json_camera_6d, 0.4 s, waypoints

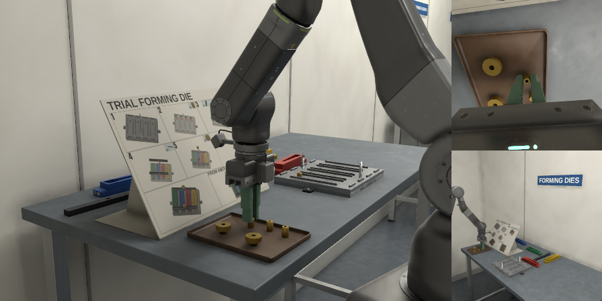R 51 131 951, 1 98 21, 60 -17 78, 12. Base. Camera 358, 0 -98 -21
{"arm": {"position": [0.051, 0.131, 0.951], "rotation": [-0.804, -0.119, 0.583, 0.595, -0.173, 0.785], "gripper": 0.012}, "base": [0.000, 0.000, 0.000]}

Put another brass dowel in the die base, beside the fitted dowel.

{"arm": {"position": [0.112, 0.067, 1.066], "rotation": [-0.804, -0.120, 0.583, 0.595, -0.167, 0.786], "gripper": 0.000}, "base": [0.000, 0.000, 0.000]}
